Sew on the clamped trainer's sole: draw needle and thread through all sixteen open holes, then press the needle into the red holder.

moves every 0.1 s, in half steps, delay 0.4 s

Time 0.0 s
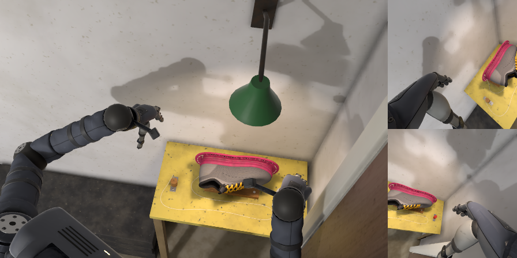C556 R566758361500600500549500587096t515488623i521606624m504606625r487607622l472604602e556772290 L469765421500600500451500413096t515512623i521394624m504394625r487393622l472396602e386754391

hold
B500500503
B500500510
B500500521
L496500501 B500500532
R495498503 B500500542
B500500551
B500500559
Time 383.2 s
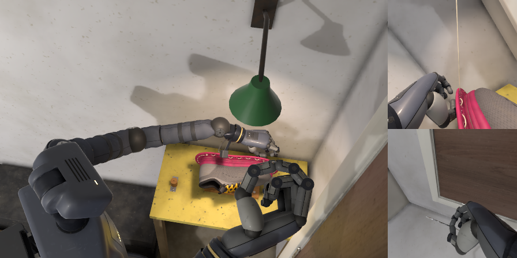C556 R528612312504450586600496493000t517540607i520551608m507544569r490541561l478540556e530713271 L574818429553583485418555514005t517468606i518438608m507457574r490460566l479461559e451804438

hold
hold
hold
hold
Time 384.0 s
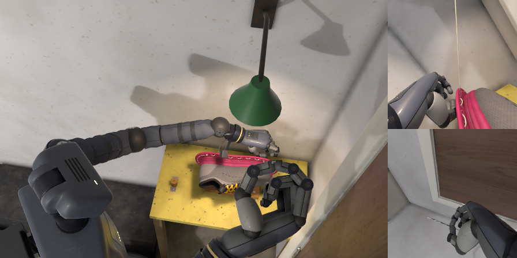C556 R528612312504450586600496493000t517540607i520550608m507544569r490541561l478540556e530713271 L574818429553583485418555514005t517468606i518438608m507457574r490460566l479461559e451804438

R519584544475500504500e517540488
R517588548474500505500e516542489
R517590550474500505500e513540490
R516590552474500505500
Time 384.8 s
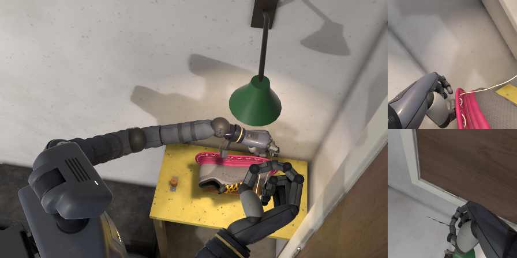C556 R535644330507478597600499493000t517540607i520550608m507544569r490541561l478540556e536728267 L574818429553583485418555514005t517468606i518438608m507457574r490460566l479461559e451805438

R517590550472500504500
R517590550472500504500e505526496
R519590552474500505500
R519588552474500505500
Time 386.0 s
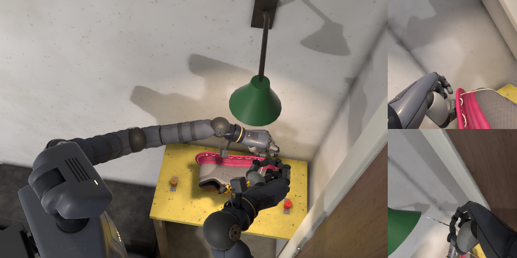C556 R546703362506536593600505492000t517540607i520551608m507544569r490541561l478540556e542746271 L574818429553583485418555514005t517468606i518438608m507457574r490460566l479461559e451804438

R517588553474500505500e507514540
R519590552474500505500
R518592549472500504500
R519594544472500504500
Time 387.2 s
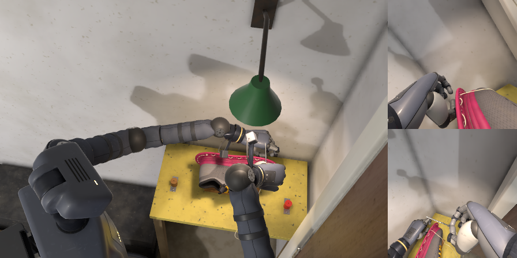C556 R559766390498583556599510489000t517540607i520551608m507544569r490541561l478540556e545758293 L574818429553583485418555514005t517468606i518438608m507457574r490460566l479461559e451804438

R522600524472500504500e492516547
R518598529474500505500
R515590534476500505500
R511582536479500502500
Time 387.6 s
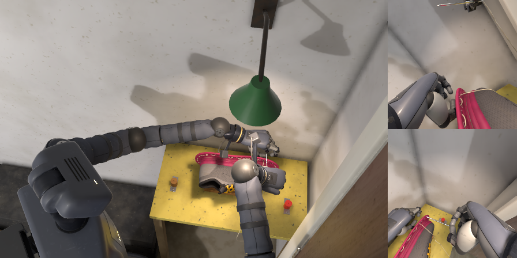C556 R564790393496593537599510486000t517540607i520551608m507544569r490541561l478540556e543765302 L574818429553583485418555514005t517468606i518438608m507457574r490460566l479461559e451804438

R507560528484500501500
R503538520490500500500
R503518510
R500506503
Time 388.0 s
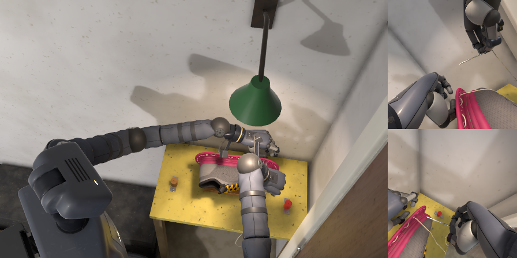C556 R567811399492598518598511484000t517540607i520551608m507544569r490541561l478540556e540769315 L574818429553583485418555514005t517468606i518438608m507457574r490460566l479461559e451804438

hold
hold
hold
hold
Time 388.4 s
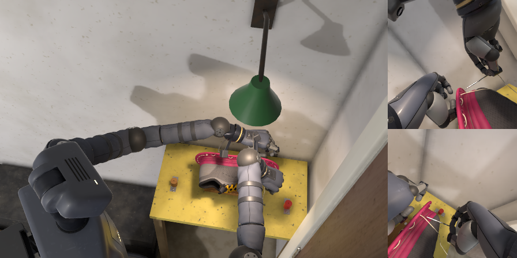C556 R568818402492599511598510484000t517540607i520551608m507544569r490541561l478540556e538771320 L574818429553583485418555514005t517468606i518438608m507457574r490460566l479461559e451804438

hold
R501498498
hold
hold
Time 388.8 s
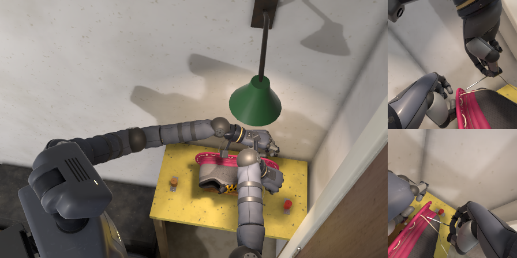C556 R568818402492599512598510484000t517540607i520551608m507544569r490541561l478540556e538771320 L574818429553583485418555514005t517468606i518438608m507457574r490460566l479461559e451804438

R500500500499500502500
hold
hold
hold
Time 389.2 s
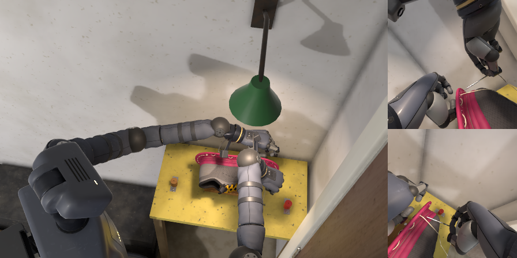C556 R568818402492599512598510484000t517540607i520551608m507544569r490541561l478540556e538771320 L574818429553583485418555514005t517468606i518438608m507457574r490460566l479461559e451804438

hold
hold
hold
hold
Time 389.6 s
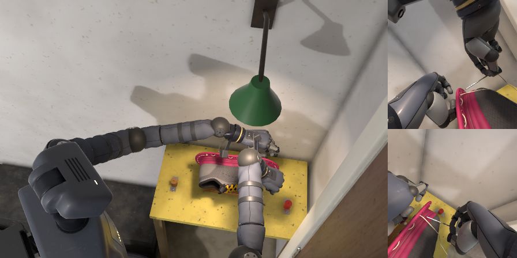C556 R568818402491599511598511484000t517540607i520551608m507544569r490541561l478540556e538771320 L574818429553583485418555514005t517468606i518438608m507457574r490460566l479461559e451804438

hold
hold
hold
hold
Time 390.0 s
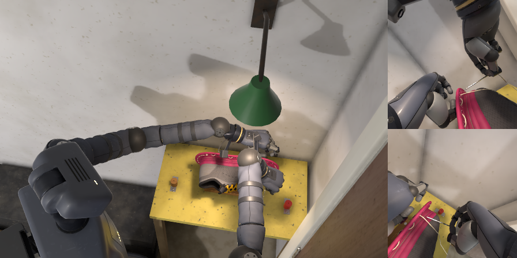C556 R568818402491599511598510484000t517540607i520551608m507544569r490541561l478540556e538771320 L574818429553583485418555514005t517468606i518438608m507457574r490460566l479461559e451804438

hold
hold
hold
hold
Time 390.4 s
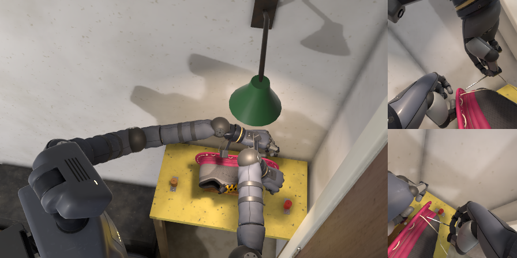C556 R568818402491599511598510484000t517540607i520551608m507544569r490541561l478540556e538771320 L574818429553583485418555514005t517468606i518438608m507457574r490460566l479461559e451804438

hold
hold
hold
R499498502497506500500
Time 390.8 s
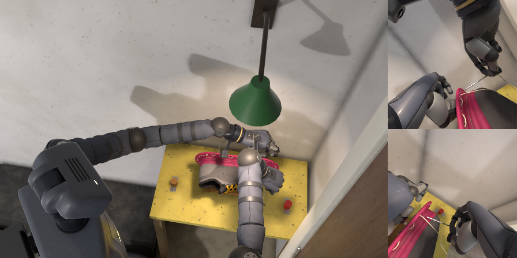C556 R568818402491599511598510484000t517540607i520551608m507544569r490541561l478540556e538771320 L574818429553583485418555514005t517468606i518438608m507457574r490460566l479461559e451804438

R500498503494512501500
R501500506494514501500
R501500506493514500500
R502500504493514500500
R502500504494512501500
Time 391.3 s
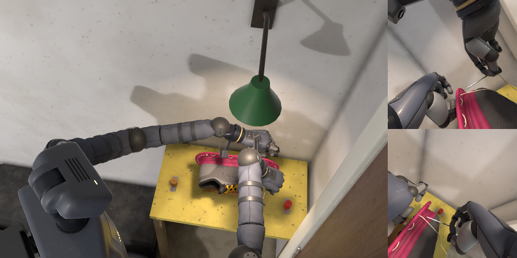C556 R568818402491599510598511481000t517540607i520551608m507544569r490541561l478540556e537770323 L574818429553583485418555514005t517468606i518438608m507457574r490460566l479461559e451804438

R501500506496508502500
R502498511
R502498514
R502500514
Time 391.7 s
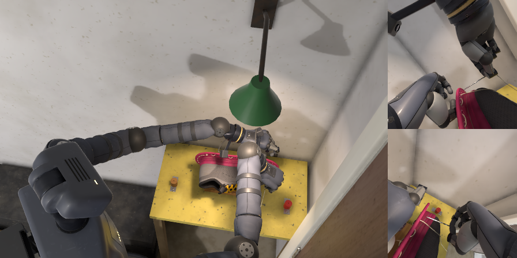C556 R569818403492599506595510470000t517540607i520551608m507544569r490541561l478540556e535769328 L574818429553583485418555514005t517468606i518438608m507457574r490460566l479461559e451804438

R501500518498502499500
R502498527
R504498535498502499500e472480547
R504500538e469474552
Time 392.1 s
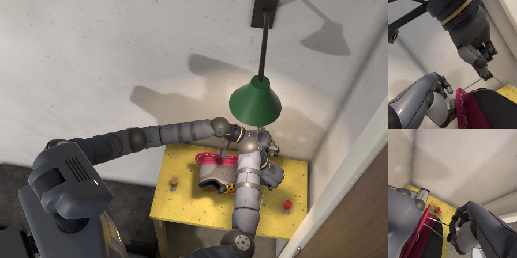C556 R569818406491599505594510468000t517540607i520551608m507544569r490541561l478540556e533769332 L574818429553583485418555514005t517468606i518438608m507457574r490460566l479461559e451804438

R504500531e472478541
R504498521e477490530
R503498510
hold
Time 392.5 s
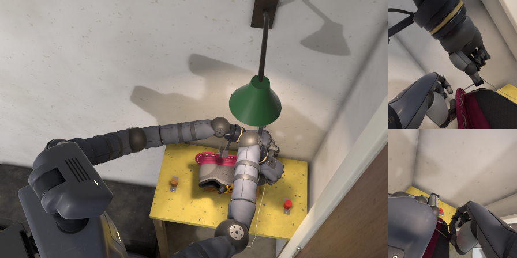C556 R570818412492600504594509466000t517540607i520551608m507544569r490541561l478540556e527765342 L574818429553583485418555514005t517468606i518438608m507457574r490460566l479461559e451804438

hold
hold
hold
hold
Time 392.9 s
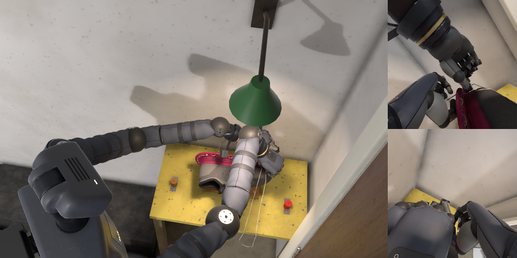C556 R571818416492600504594509466000t517540607i520551608m507544569r490541561l478540556e523764346 L574818429553583485418555514005t517468606i518438608m507457574r490460566l479461559e451804438

hold
hold
Li500501499
L500498500t500495500i501505500
hold
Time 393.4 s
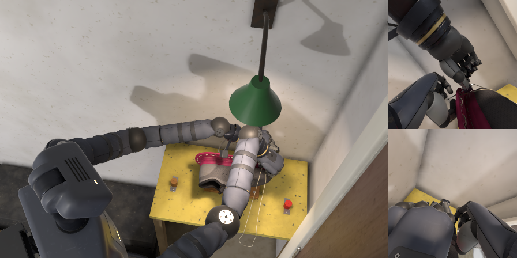C556 R571818416492600504594509466000t517540607i520551608m507544569r490541561l478540556e524764346 L574818429553583485418555514005t517468606i518438608m507457574r490460566l479461559e451804438

L501498498i500505500
Li500505500
Li500505500
Lt500503500i500501500
Lt500499499i500503498m500500499r500500499l500500499
Lt501496498i501505497m500500497r500500497l501500497
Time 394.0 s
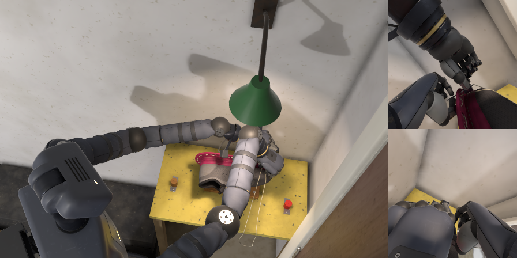C556 R571818416492600504594509466000t517540607i520551608m507544569r490541561l478540556e524764346 L574818429553583485418555514000t518463606i519445608m507457574r490460566l479461559e451804438

Lt501494498i501506497
Lt500497499i500503499m500500497r500500497l501499497
Rt502503498i500497498 Li501503499m500500497r500500497l500500498
Rt501501499i500499499 Lt500497499i501504498m500500497l500499498
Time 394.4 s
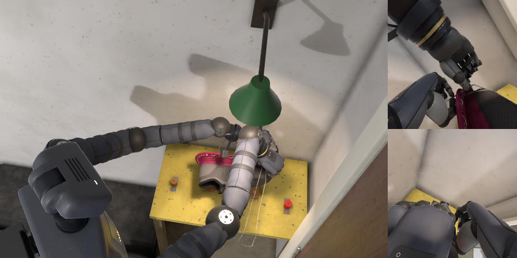C556 R571818416492600504594509466000t517540607i520550608m507544569r490541561l478540556e524764346 L574818429553583485418555514000t518462605i519449607m507457572r490460564l479461557e451804438

Rt500499500i500501500 L499500502r499499498
Rt500498500i500502500 Lm500499499
Rt500496500i500504501
Rt500494501i500505501 L500500500l500500501
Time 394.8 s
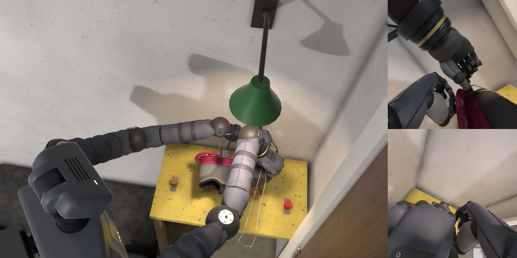C556 R571818416492600504594509466000t517539607i520550608m507544569r490541561l478540556e524764346 L574818429553583485418555514000t518461606i520449607m507457569r491460561l479461555e451804438

Rt500490501i499509500m500500502r500500502l500500502 Lt500496498
Rt501494501m500499504r500499503 Lt500495498i500505497
Rt500499499i498505499r500499503l501499502
Rm500500503r500500502l500500502
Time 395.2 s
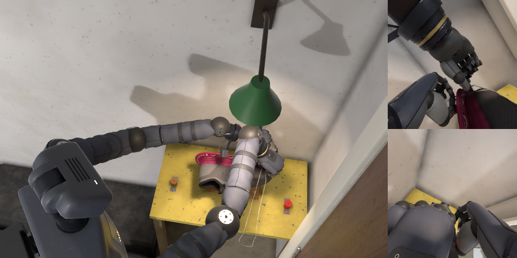C556 R571818416492600504594509466000t517536607i520554609m507544569r490541561l478540556e523764346 L574818429553583485418555514000t518461606i520449607m507456568r490459560l479460554e451804438

Rt500502499r500500502l500500502 Li501506496m500500499r500499499l500500499
Rl500500501 Lt501494497i501507496
L500500503
L502500514t501493496i502508495m500500499r500500499l501500499
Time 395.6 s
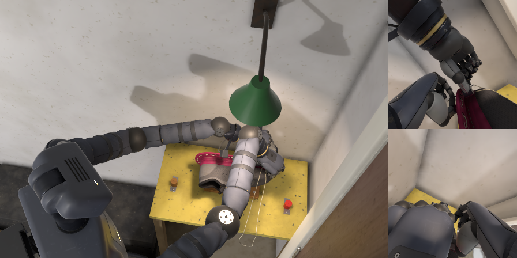C556 R571818416492600504594509466006t517532606i518562608m507544574r490540565l478539559e524764346 L574818429553583485418555514000t517461606i519449608m507456568r490459560l478460555e451804438

L506500529
L506500542t501491495i502509494m500500498r500499498l501499499
R500500500502498501500 L508500546
R503494500508490503500 L510502543
R510490497512480504500 L514502535t501490494i502510492m500499498r500499499l500500499
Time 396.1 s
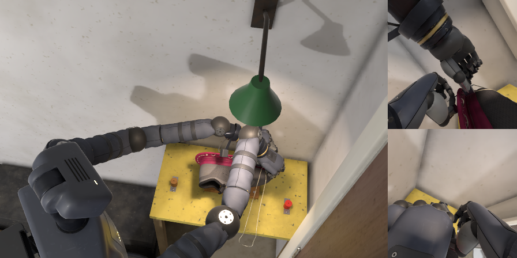C556 R571818416492600504594509466006t517532606i518562608m507544574r490540566l478539559e524764346 L574818431553583485418555514000t518461606i519449608m507456567r490459559l478460554e452803439

R514496495512478504500 L517506520t502489494i503511492r500499498l500500498
R512506497511482506500 L520508507
R510516500508490503500 L514506501
R507522500
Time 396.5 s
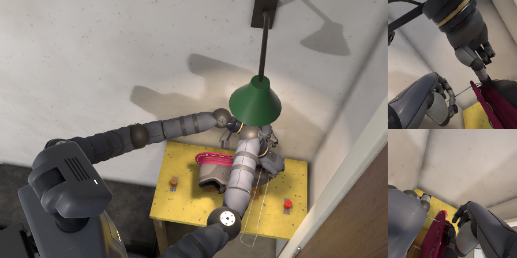C556 R571817416490599507595511472006t517532606i518562608m507544574r490540566l478539559e528764341 L576818441553583485418555514000t518461606i519449608m507456565r490458558l479459553e455799439

R504516501500498500500
hold
hold
R500500497
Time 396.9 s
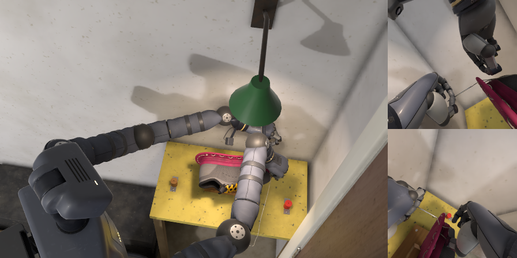C556 R574820416487598512597515483006t517532606i518562608m507544574r490540566l478539559e530766337 L580819442553583485418555514000t518461606i519449608m507455563r490457556l478459551e458798437

hold
hold
hold
hold
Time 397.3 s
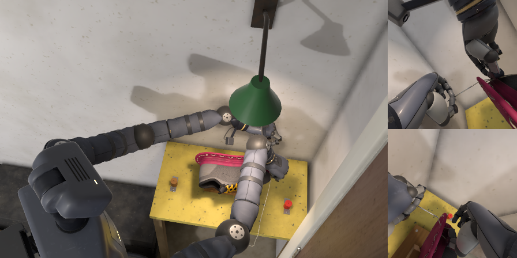C556 R574820416486598512597516484006t517532606i518562608m507544574r490540566l478539559e530767337 L580819443553583485418555514000t518461606i519449608m507455563r490457556l478459551e458798437

L499500494499504502500
L500500490497508500500
L500498487
L498500486
L496500485
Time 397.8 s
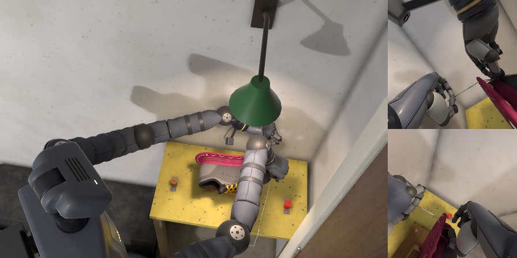C556 R574821416486598512597515484006t517532606i518562608m507544574r490540566l478539559e530767337 L580819442552584484417555514000t518461606i519449608m507455563r490457556l478459551e458798437

L498498486
L499500492
hold
hold
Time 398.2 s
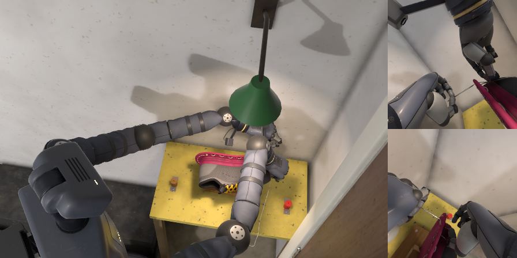C556 R574821416486598512597515484006t517532606i518562608m507544574r490540566l478539559e530767337 L579819439552583482418555516000t518461606i519449608m507455563r490457556l478459551e458798437

hold
hold
hold
L498498486
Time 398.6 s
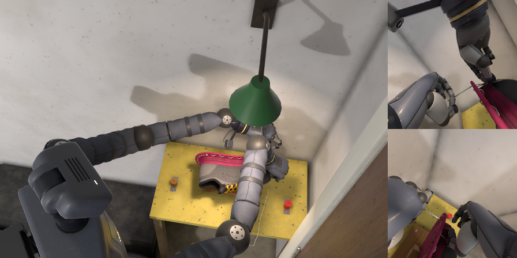C556 R574821416486598512597515484006t517532606i518562608m507544574r490540566l478539559e530767337 L579819438552583482418555516000t518461606i519449608m507455563r490457556l478459551e458799437

L495498474
L494500465
L493498462
L494498468
L496500479499500502500
L498500489
